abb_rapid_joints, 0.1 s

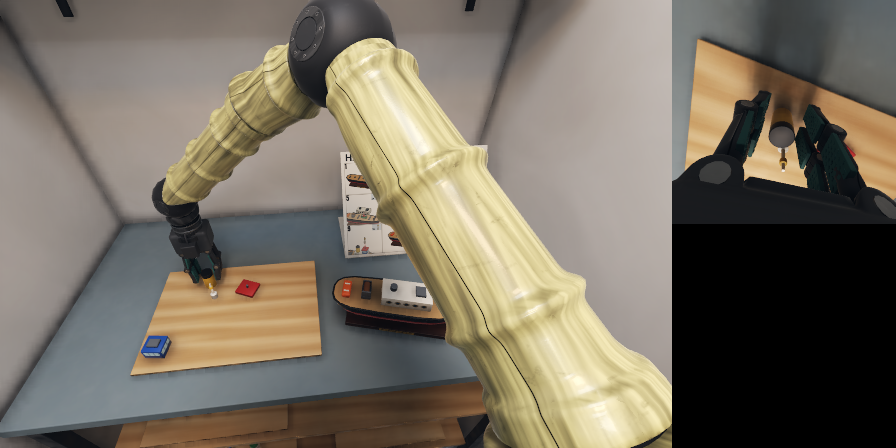R joints 121 -16 41 83 -38 -49 59, 698 264 53, 0 -1 -100, 8 -100 1, 42. Torso joints 603. Camera 135 -9 661, 76 -8 -65, -11 -99 0
MoveAbsJ [121.3,-15.7,41.1,82.9,-38.1,-48.6,58.7], vmax, fine, tool0;
g_MoveTo 42.2;
Set_torso [603.0];

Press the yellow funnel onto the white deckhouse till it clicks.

MoveAbsJ [121.2,-15.8,40.9,83.1,-38.1,-48.2,58.8], vmax, fine, tool0;
